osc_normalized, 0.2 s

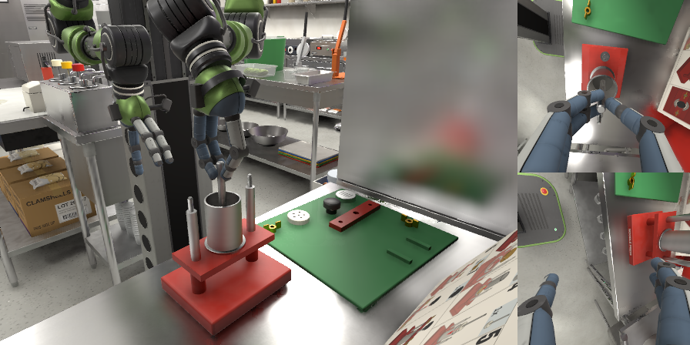R 224 -226 1037, 43 -1 -90, 90 -3 43, 126, tips 0 -75 146, 12 74 147, -12 74 147. L 480 -226 1100, 0 0 -100, 100 4 0, 1, tips 0 10 145, 12 -8 146, -12 -8 146. Camera 897 -526 1307, -68 62 -39, 67 74 -1

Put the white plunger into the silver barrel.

[0.000, 0.000, 0.000, 0.000, 0.000, 0.000, -1.00, 0.000, 0.000, 0.000, 0.000, 0.000, 0.000, 0.000, 0.000, 0.000, 0.000, 0.000, 0.000, 0.000, 0.000, 0.000, 0.65, 0.000, 0.056, 0.005, 0.000, -0.057, 0.004, 0.000, -0.055, 0.004]
